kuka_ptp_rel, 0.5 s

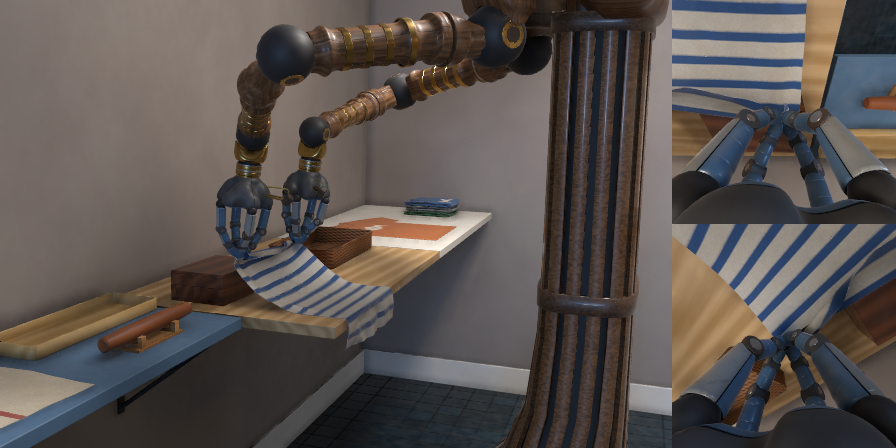R joints 31 78 -108 105 65 -75 81, 640 -48 124, 14 0 -99, 99 -2 14, 0, tips 0 -6 179, 12 -2 181, 2 13 182, -10 2 180. L joints 48 86 -113 105 71 -65 19, 676 237 132, 14 0 -99, -71 70 -10, 0, tips 0 9 178, 12 -3 179, 1 -10 178, -9 -1 178. Torso joints 465. Base. Camera -209 1913 494, 35 -92 -16, -93 -36 1

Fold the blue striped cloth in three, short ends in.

R: PTP_REL {A1 0.43, A2 -3.46, A3 -5.14, A4 1.28, A5 -5.69, A6 2.37, A7 3.85}
L: PTP_REL {A1 1.27, A2 -4.25, A3 -5.19, A4 1.57, A5 -7.33, A6 2.25, A7 3.93}
